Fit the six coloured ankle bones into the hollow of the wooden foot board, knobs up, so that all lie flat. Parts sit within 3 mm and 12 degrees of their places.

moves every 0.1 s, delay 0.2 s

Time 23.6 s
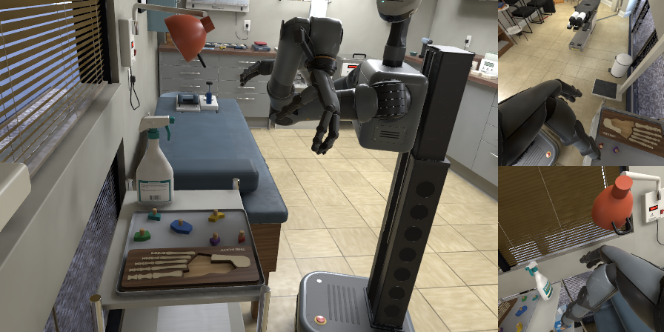C524 R514572595466554423406484531096t517487622i529606624m506607625r482607621e596597687 L532566453446584492434463565096t517513622i529394624m506393625r482393621e532578538

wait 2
Lr501511502
Lr504542495
Lr505564468
Lr504553450
Lr501526455
hold
Lr500501493
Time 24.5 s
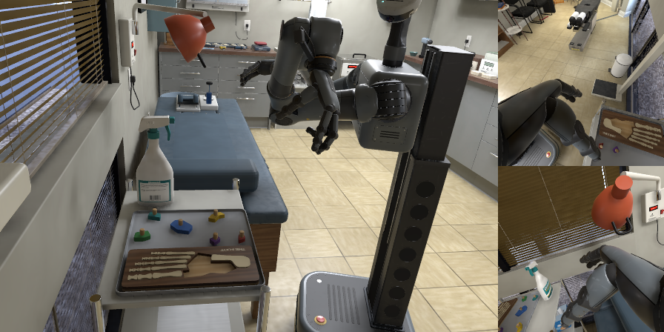C524 R514571595466554423406484531096t517487622i529606624m506607625r482607621e596597687 L531566453446584492434463565096t517513622i529394624m506393625r487456594e532578538

Lr500500495
L500500499
L499500497499501501500r500499497
L498501493498502501500e499505494
L497501489496503502500e499510489
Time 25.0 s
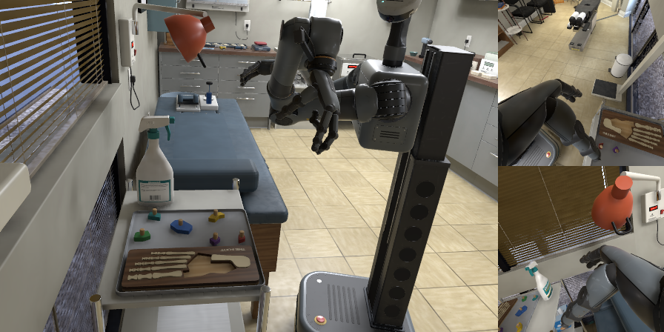C524 R514571595466554423406484531096t517487622i529606624m506607625r482607621e596597687 L531566453446584492434463565096t517513622i529394624m506393625r487460568e532578538

L496500484494504502500e499513485
L495499480492506503500e499516481
L494498477490508503500e500518477
L494496475488509503500e501521474
L493493472486510503500e503524470
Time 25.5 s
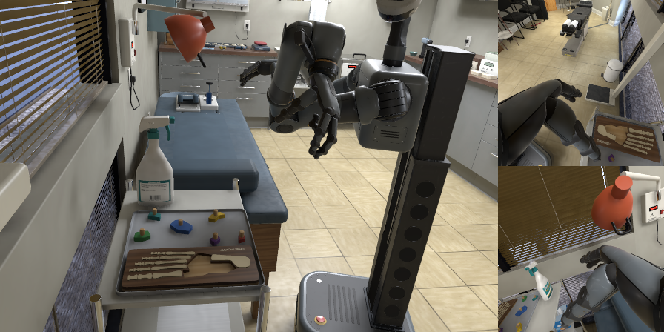C524 R514571595466554423406484531096t517487622i529606624m506607625r482607621e597597687 L530566447443582489439467572096t517513622i529394623m506393625r487460567e532583532

L492490471483512502500e507526465
L490486472481515501500e511527461
L489482474479517499500e514526458
L487479478476519497500e519527456
L483477483475521495500e524527454
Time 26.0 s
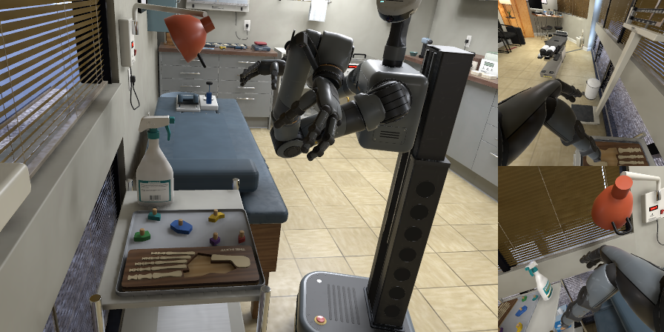C524 R514571595466554423406484531096t517487622i529606624m506607625r482607621e596597687 L525562431438576480459490591096t517513622i529394623m506393625r487460567e535596514

L479477491474523493500e529524453
L476479499473525490500e532520454
L472484508473528487500e536516454
L468491516474529484500e539511455
L467501523476530482500e541507457
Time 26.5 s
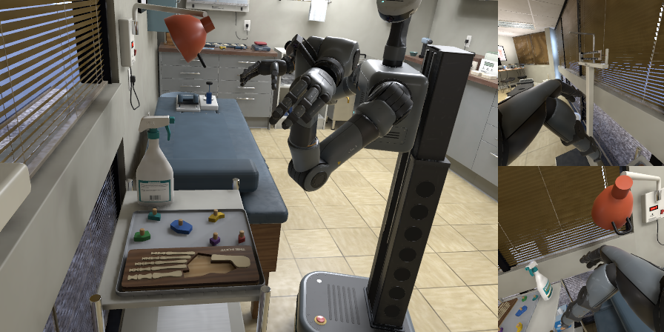C524 R514572595466554423406484531096t517487622i529606624m506607625r482607621e596597687 L517552423438574472495532595096t517513622i529394623m506393625r487460567e549609489

L467512530478531480500e542502459
L468523534482532479500e540497463
L469533534486532479500e535494470
L471541533490532480500e529492476
L475546531494531480500e523491481
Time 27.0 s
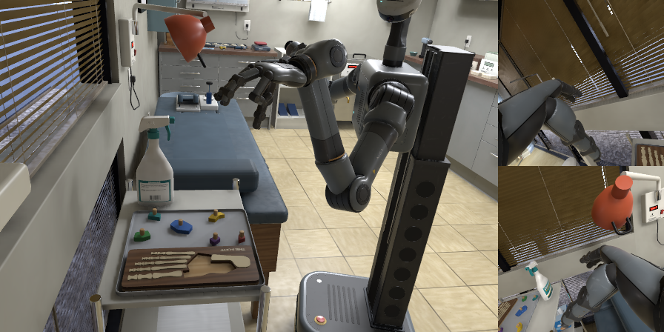C524 R514572595466554423406484531096t517487622i529606624m506607625r482607621e596597687 L498555435453583471564555554096t517513622i529394623m506393625r487460567e571611467

L481548529497530481500e520491484
L488547527499527484500e518491486
L495544525501524485500e516491487
L499541523503522487500e514490489
L502537521504520489500e513491491
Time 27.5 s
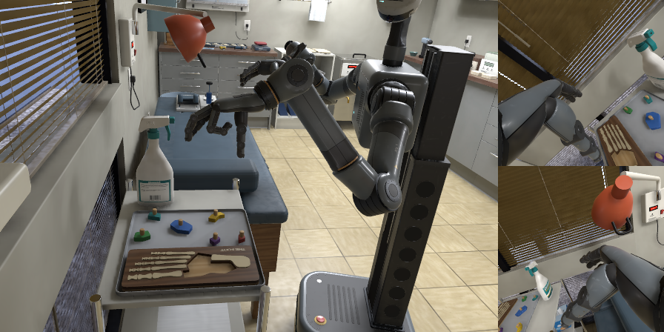C524 R514572595466554423406484531096t517487622i529606624m506607625r482607621e596597687 L486580451473595483596528503096t517513622i529394623m506393625r487460567e584605457

L505532517504517490500e511491492
L506527515504514491500e509492493
L506522512504511493500e507493494
L506517509504508495500e505495496
L505512507503506496500e505496497
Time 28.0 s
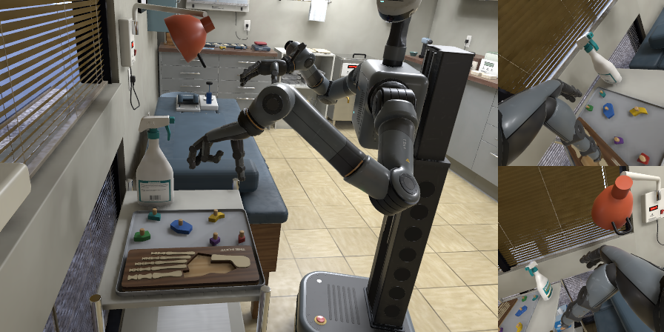C524 R514572595466554423406484531096t517487622i529606624m506607625r482607621e596597687 L488599462491599496595507470096t517513622i529394623m506393625r487460567e591600452

L503507505502504498500e503497498
L502503503501502499500e502499499
Le501500500
L500500500
hold
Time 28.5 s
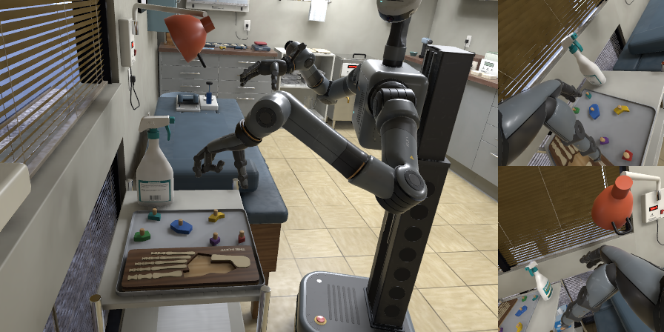C524 R514572595466554423406484531096t517487622i529606624m506607625r482607621e596597687 L490605466497600501592503461096t517513622i529394623m506393625r487460567e593598450

hold
L499501500t500495501i500504501m500505500
L497503501t500490502i499510501m500511500
L494505502t500487502i499511501m500512500
L492508503t500488501i499512500m500512500
L489511504i499511500m500512500
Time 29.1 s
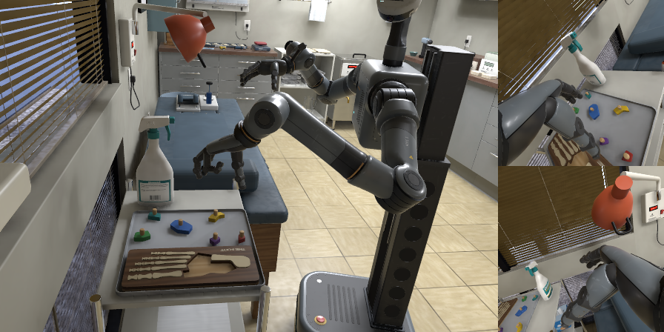C524 R514572595466554423406484531096t517487622i529606624m506607625r482607621e597597687 L489606466497600501592503461090t517507623i528401625m506400625r487460567e593598450

L486514505i499512500m500512500
L483517507501500500500i499512500m500512500
L480519508t500498498i499512500m500512500
L477522508t500492499i499512500m500512500
L476524509500500501500t500490500i499512500m500512500
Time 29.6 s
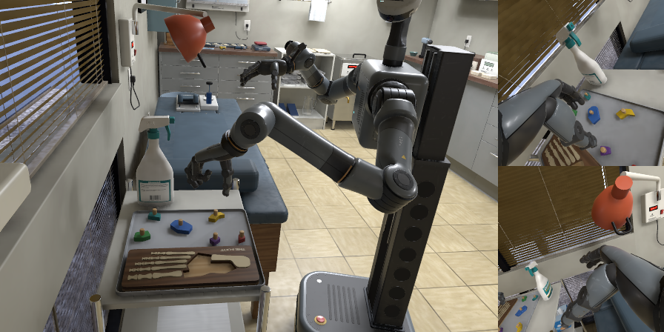C524 R514571595466554423406484531096t517487622i529606624m506607625r482607621e597597687 L482614468497600502592503461062t517497624i527419625m506419625r487460567e588599452

L477523509t500489500i499506500m500505500
L479522508t500488500i499505500m500505500
L482519507t500489500i500503500m500504500
L485515506t500489500
L488512505t500496499i500504499m500503499r500500499
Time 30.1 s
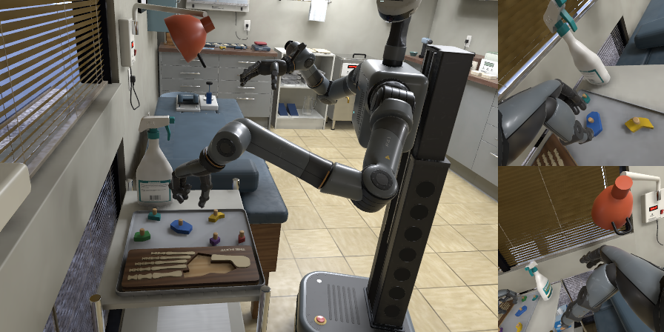C524 R514572595466554423406484531096t517487622i529606624m506607625r482607621e596597687 L470626472497600502592503461034t517482624i525432625m506431625r487460567e579601456

L491509503t501486496i499508497m500508497r500500497
L494506502t500497500i500499500m500499500r500501500
L496503501t500493499i500502500m500503500r500500499
Lt499504502i500495502m500496502r500500502
L500500501t499502501
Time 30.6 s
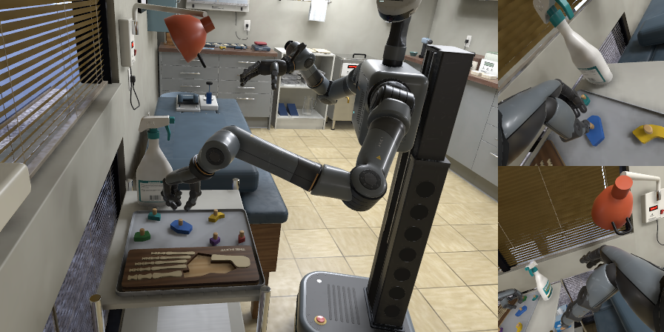C524 R514572595466554423406484531096t517487622i529606624m506607625r482607621e597597687 L464631474497600502592503461016t517470622i525437624m506437623r487460566e574603459

hold
Li500499500
hold
L500501498
L501502497500500499500
L501504496
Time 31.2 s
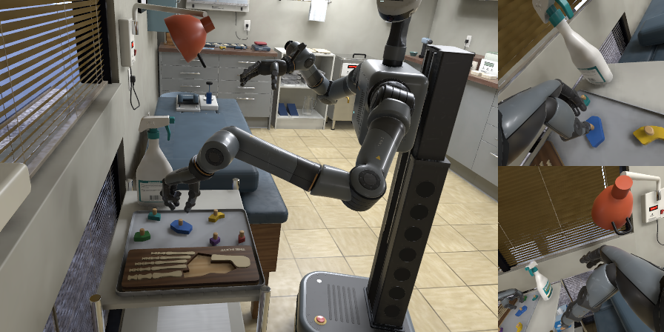C524 R514572595466554423406484531096t517487622i529606624m506607625r482607621e597597687 L464632474497600502592504461022t516472624i525434625m506434625r487460567e574603459

L501506496499500499500
L501510497
L500513498
L500515500
L500514500
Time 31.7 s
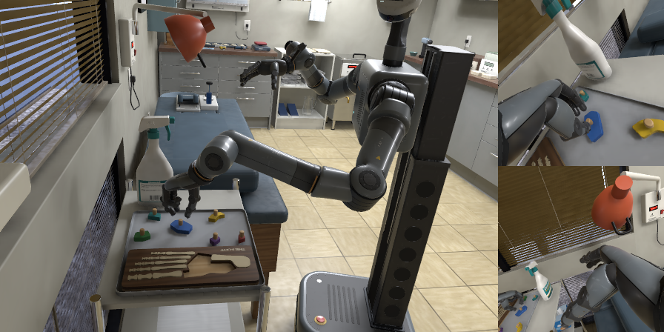C524 R514572595466554423406484531096t517487622i529606624m506607625r482607621e597597687 L465635472498600501592502461022t516472624i525434625m506434625r487460567e574603459

L500510500
L501506500
L501503500
hold
hold
